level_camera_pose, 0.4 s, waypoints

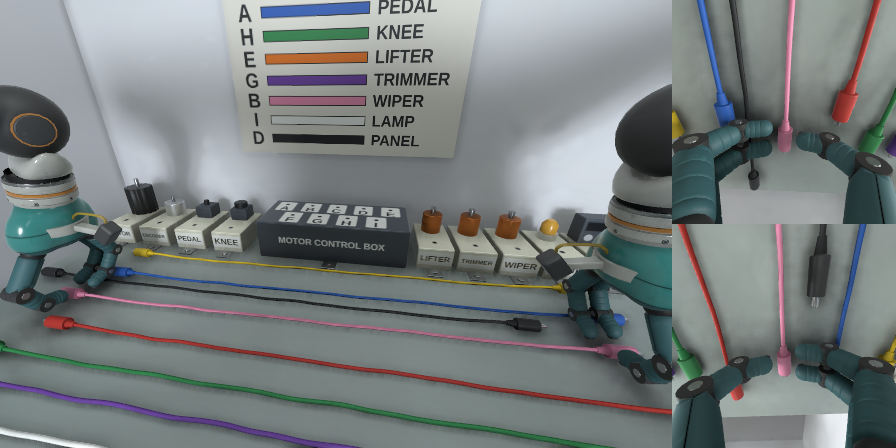R 306 253 214, 17 98 -2, 14 0 99, 22, tips 0 -20 129, 12 19 131, -12 19 131. L -375 255 314, -18 98 3, -15 0 -99, 22, tips 0 20 129, 12 -19 130, -12 -19 130. Base. Head -7 25. Camera 1063, 0 42 91, 100 0 0
R577563304517598498514500599022t500500500i500500500m500500500 L406564329482598503485500401022t500500500i500500500m500500500 B500500500 E500500

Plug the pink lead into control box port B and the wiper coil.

R577566303517598498514500599022t500499500 L406566328482598503485500401023 E501500
